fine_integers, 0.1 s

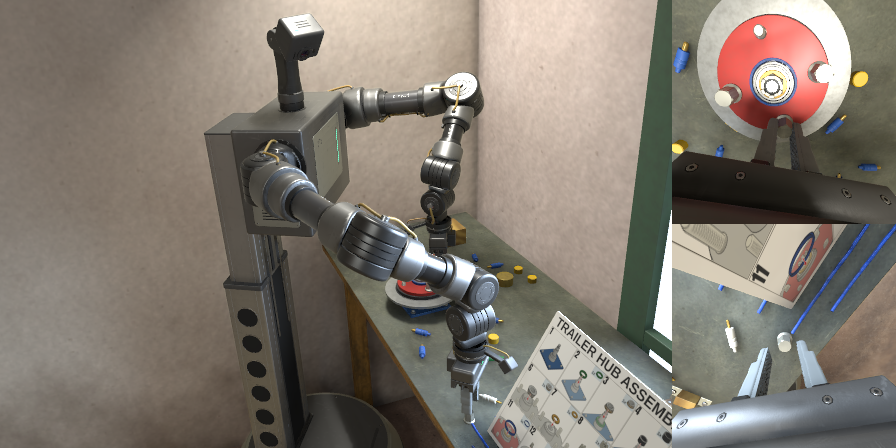R 521 -393 52, 0 0 -100, -21 -98 0, 34. L 397 79 97, 0 0 -100, -10 100 0, 17. Base. Camera 608 -1437 971, -28 86 -43, 96 27 -9
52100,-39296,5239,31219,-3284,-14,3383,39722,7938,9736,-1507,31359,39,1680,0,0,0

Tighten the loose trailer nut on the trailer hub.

52067,-39290,5265,31218,-3284,-6,3383,39593,7924,9732,-1533,31398,-29,979,-2,0,2
